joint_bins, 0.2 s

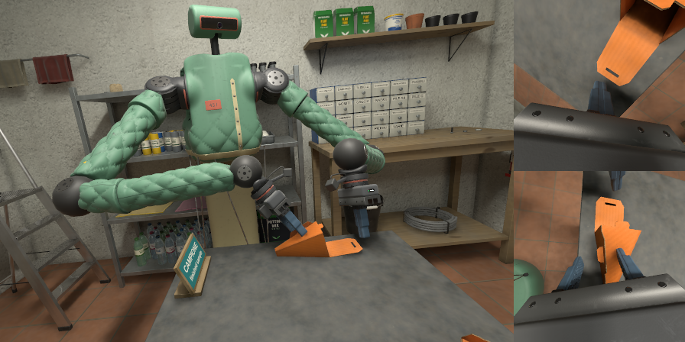R joints 52 30 -75 113 -130 61 -20, 665 110 812, 25 54 -80, 95 4 32, 61. L joints 27 43 -37 114 -140 90 -42, 729 270 800, 34 -3 -94, -94 -9 -34, 0. Torso joints 686. Camera 1266 -99 1134, -96 18 -23, 21 97 -10

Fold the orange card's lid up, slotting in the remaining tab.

128 128 128 128 128 128 128 140 131 126 117 124 113 134 128 0 128
